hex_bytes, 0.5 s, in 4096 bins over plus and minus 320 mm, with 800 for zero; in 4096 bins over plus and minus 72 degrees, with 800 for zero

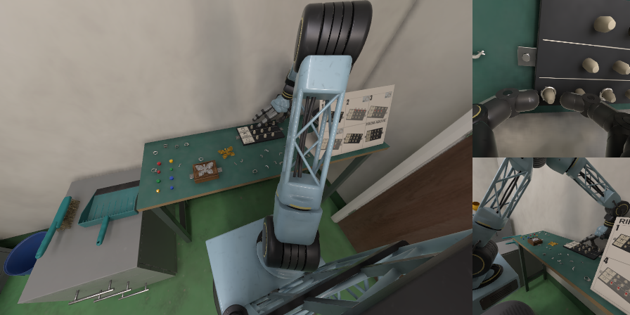R 227 601 780, -21 98 3, -92 -19 -35, 26, tips 0 -27 157, 30 123 159, 0 22 160, -30 122 159. Camera 624, 0 77 64, 100 0 0

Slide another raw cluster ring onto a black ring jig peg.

7EF8D976680080E7BAD378008087FF80080E7F280080E8018008087F9
